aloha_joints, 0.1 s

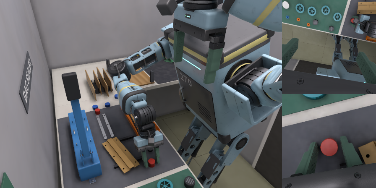R joints 89 7 -100 101 66 -63 8, 345 113 839, 0 34 -94, 100 0 0, 43. L joints 170 52 -105 100 134 -115 54, 335 289 1344, 0 0 -100, 0 -100 0, 110. Torso joints 465. Base. Camera 592 634 1529, -31 -79 -53, -93 37 -1
[2.965, 0.900, -1.831, 1.754, 2.346, -2.015, 0.947, 1.00, 1.554, 0.121, -1.739, 1.760, 1.144, -1.093, 0.132, 0.39, 0.465, 0.000, 0.000, 0.000]

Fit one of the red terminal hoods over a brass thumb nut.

[2.964, 0.900, -1.831, 1.753, 2.345, -2.014, 0.947, 1.00, 1.556, 0.116, -1.739, 1.754, 1.152, -1.100, 0.129, 0.02, 0.465, 0.000, 0.000, 0.000]
